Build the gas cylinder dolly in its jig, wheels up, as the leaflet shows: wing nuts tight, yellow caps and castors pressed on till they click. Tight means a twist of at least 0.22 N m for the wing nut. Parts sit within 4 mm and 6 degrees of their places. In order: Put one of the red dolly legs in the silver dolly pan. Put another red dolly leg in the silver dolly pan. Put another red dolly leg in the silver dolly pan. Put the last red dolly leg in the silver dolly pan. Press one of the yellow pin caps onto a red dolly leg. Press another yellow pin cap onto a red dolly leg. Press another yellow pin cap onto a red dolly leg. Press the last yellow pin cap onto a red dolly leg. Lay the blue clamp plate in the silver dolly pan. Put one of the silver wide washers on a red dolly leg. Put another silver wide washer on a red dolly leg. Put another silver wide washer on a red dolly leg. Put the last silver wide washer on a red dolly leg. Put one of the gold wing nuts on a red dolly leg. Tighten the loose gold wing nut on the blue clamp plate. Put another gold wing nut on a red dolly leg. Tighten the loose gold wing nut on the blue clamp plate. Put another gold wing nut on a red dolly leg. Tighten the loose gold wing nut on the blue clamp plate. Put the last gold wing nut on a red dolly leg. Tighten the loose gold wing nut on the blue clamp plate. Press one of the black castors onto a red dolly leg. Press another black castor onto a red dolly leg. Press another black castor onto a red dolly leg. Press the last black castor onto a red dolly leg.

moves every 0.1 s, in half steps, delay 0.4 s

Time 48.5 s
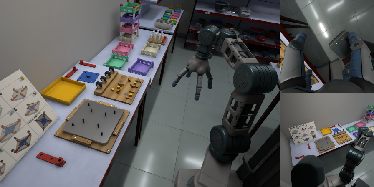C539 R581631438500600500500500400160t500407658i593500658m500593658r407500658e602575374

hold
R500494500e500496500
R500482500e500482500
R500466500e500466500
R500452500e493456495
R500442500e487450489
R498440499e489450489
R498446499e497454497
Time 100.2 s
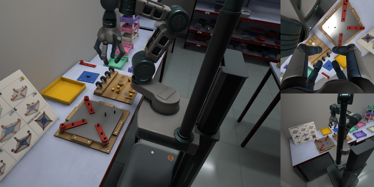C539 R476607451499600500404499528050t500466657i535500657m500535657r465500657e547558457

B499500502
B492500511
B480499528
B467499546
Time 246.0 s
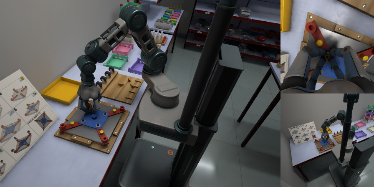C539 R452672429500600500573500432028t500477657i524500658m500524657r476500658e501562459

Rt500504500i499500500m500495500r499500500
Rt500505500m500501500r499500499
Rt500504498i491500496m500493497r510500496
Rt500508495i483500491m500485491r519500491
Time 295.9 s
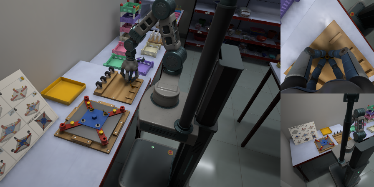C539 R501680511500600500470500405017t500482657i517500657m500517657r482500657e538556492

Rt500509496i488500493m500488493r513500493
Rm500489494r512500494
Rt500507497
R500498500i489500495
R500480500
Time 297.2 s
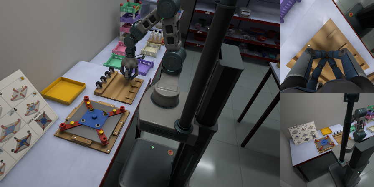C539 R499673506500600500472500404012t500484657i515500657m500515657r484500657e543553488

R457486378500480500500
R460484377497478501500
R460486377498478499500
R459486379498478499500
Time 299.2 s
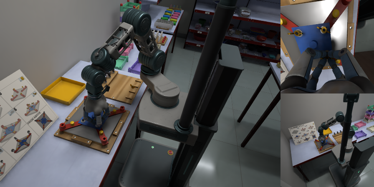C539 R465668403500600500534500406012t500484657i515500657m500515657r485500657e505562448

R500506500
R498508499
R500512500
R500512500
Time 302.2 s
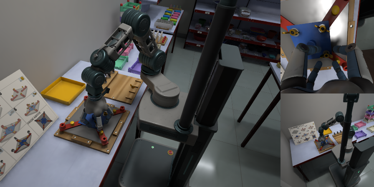C539 R466669402503600494534493406056t500462658i538500658m500537657r462500657e504562449

R491500458
R471500465
R455500483t500502499
R453500505t500502499
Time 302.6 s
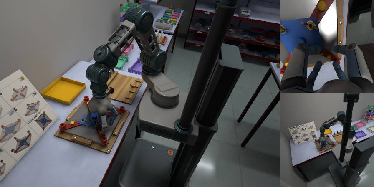C539 R472667397504599486534486407058t500462658i538500658m500539658r462500657e507560451

R460500530t500501499
R481502544
R505502547t500496501
R526502538
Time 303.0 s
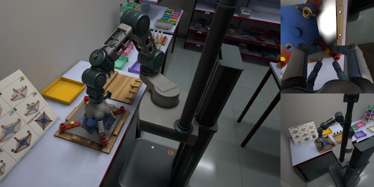C539 R469667391505599487533486407057t500462658i538500658m500538658r462500657e502563446

R541502520t500495502
R544502498t500496501
R535502475
R518500460
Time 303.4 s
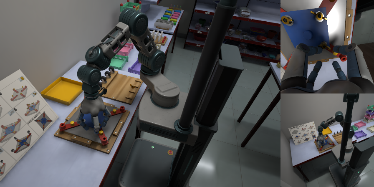C539 R464667397505599486534485407053t500466656i538500658m500538658r462500657e502562450

R496500455t500502500
R474500462t500504500
R455500478t500506499e472520483
R443502497t500505499e477518498
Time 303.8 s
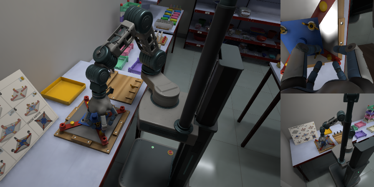C539 R472667398504599486534486407061t500458658i538500658m500538658r462500657e506560451

R456502524t500504499
R477500543
R500502549t500497501
R523502541t500495501
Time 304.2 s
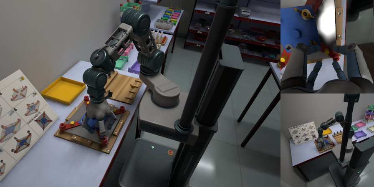C539 R469667391505599487533486407059t500460658i538500658m500538658r462500657e503563446

R540502524
R545502500t500495501
R537502476t500497501
R520500460
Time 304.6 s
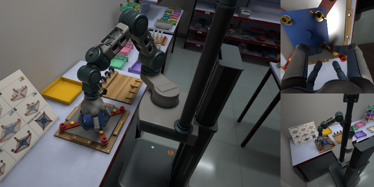C539 R464667397505599486534485407052t500467656i538500658m500538658r462500657e502563450

R496500455t500501500
R476500463t500504499
R457500477t500505499
R446500496t500504499
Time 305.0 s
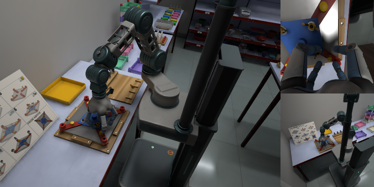C539 R472668398504599486534486407060t500459658i538500658m500538658r462500657e507561451

R453500520t500504499
R473502541
R497502551t500497501
R519502544
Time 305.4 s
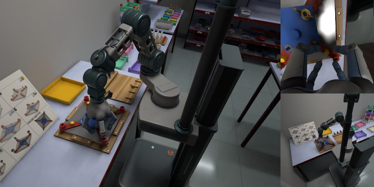C539 R470668391505599487533486407059t500460658i538500658m500538658r462500657e503563446

R537502525t500494502
R543502504
R540500481t500497501
R523500464
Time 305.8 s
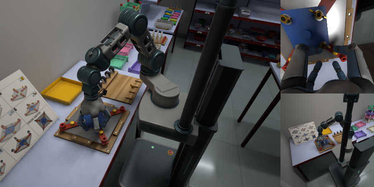C539 R464668396505599486534485407052t500467656i538500658m500538658r462500657e502562449

R500500455e491512475
R479502460t500504499e480522473
R460500476t500505499e471518480
R446500496t500504499e471512493
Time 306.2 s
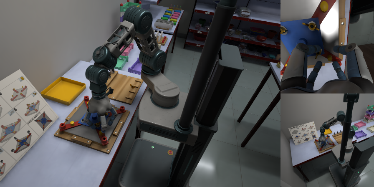C539 R472668398504599486534486407060t500459658i538500658m500538658r462500657e506560451

R452500518t500504499e482508508
R470502538
R496502550
R515502544t500496501
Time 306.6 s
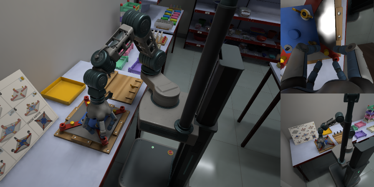C539 R470668391505599487533486407059t500460658i538500658m500538658r462500657e503563446

R536502529t500495501
R542502508501506498500t500494501
R536502484501514498500t500495501
R518500464500524500500
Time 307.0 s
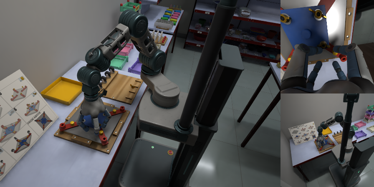C539 R464668396505599486534485407052t500467656i538500658m500538658r462500657e502563449

R495500453500530500500
R487500467500534500500t500503500
R500498500500534500500t500505500
R504498527502534501500t500506499
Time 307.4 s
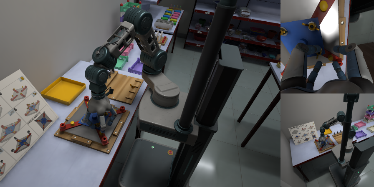C539 R471668398504599486530485406060t500459658i538500658m500538658r462500657e506561451

R490502541509534499500t500504499
R473512541516534498500t500501499
R466520538520534497500
R473518530518528498500
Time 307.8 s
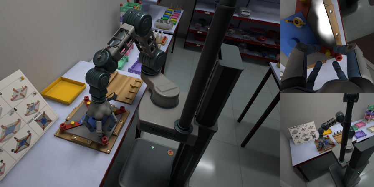C539 R471668393501599486508486401060t500459658i538500658m500538658r462500657e506562448

R485510516
R496504505
R500500500500500500500
hold
